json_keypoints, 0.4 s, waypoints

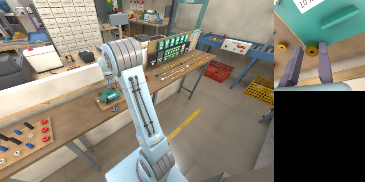R 562 -48 69, 0 -1 -100, 25 97 -1, 28. Base. Camera 7 135 541, 60 -44 -67, -59 -81 0
{"arm": {"points": [561.8, -46.9, 188.9, 555.8, -71.1, 69.0, 567.8, -24.2, 68.8]}, "base": [0.0, 0.0, 0.000]}

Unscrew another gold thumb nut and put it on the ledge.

{"arm": {"points": [561.7, -47.5, 189.2, 559.2, -58.0, 69.2, 564.1, -38.6, 69.1]}}
